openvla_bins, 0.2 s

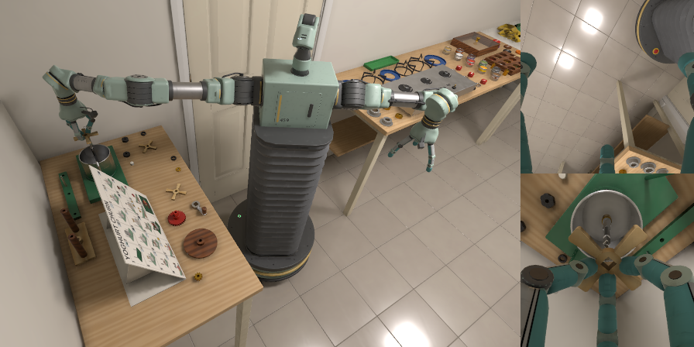R -693 -156 1274, -7 68 73, -70 49 -52, 15, tips 0 -19 146, 19 11 146, -4 2 145. L 579 -71 1249, -7 68 73, -100 -3 -7, 142, tips 0 82 147, 71 -41 147, -71 -41 147. Base. Camera 1113, 7 -68 -73

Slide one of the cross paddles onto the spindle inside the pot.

128 133 135 128 130 130 0 128 128 128 128 128 128 128 128 128 128 128 128 128 128 128 255 128 128 128 128 128 128 128 128 128 128 128 128
